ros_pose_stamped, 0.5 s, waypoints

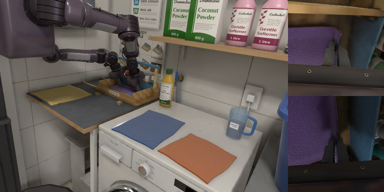R 679 -119 895, 42 1 -91, 91 0 42, 5. L 680 49 895, 42 0 -91, 91 -1 42, 6. Base. Camera -294 -907 1321, 74 57 -35, 63 -77 8
right_pose: {position: {x: 0.6795, y: -0.1187, z: 0.8950}, orientation: {x: 0.691, y: 0.689, z: 0.156, w: 0.152}}
right_gripper: {position: 0.0052}
left_pose: {position: {x: 0.6797, y: 0.0493, z: 0.8947}, orientation: {x: 0.692, y: 0.689, z: 0.154, w: 0.151}}
left_gripper: {position: 0.0055}
base: {forward: 0.0000, left: 0.0000, turn_left: 0.000}

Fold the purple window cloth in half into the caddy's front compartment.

right_pose: {position: {x: 0.6844, y: -0.1187, z: 0.8914}, orientation: {x: 0.691, y: 0.689, z: 0.157, w: 0.153}}
right_gripper: {position: 0.0069}
left_pose: {position: {x: 0.6847, y: 0.0489, z: 0.8916}, orientation: {x: 0.691, y: 0.688, z: 0.156, w: 0.156}}
left_gripper: {position: 0.0074}
base: {forward: 0.0001, left: 0.0001, turn_left: 0.000}
